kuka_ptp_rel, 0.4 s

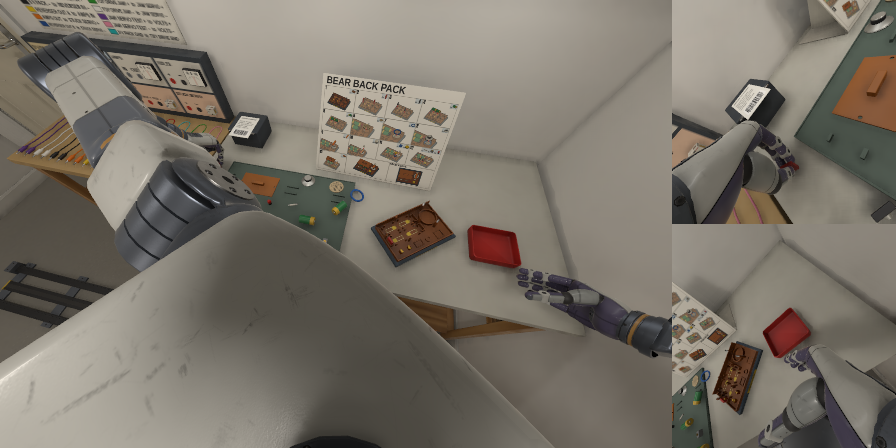R joints 49 60 -66 104 -78 46 -119, 488 -141 146, -35 84 -41, 80 4 -61, 96, tips 15 -12 123, 21 106 124, 4 106 125, -13 107 122, -28 104 102. L joints 30 95 -113 52 -137 -47 -116, 185 793 26, 0 0 -100, -99 -13 0, 1, tips 15 -39 124, 23 -54 126, 6 -56 125, -9 -41 60, -21 -40 54. Torso joints 759. Base. Head 47 60. Camera 95 49 633, 33 36 -87, 74 -68 0

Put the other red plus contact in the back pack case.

R: PTP_REL {A1 -0.07, A2 0.07, A3 0.04, A4 -0.03, A5 0.14, A6 -0.01, A7 -0.18}
L: PTP_REL {A1 -0.02, A2 8.58, A3 7.65, A4 11.88, A5 -6.61, A6 8.31, A7 4.29}
L: GRIP(0.1)
L: SET_ring({ring_x -0.5, ring_y -0.5, ring_z -1.0})
L: SET_little({little_x -0.2, little_y -0.7, little_z -1.0})
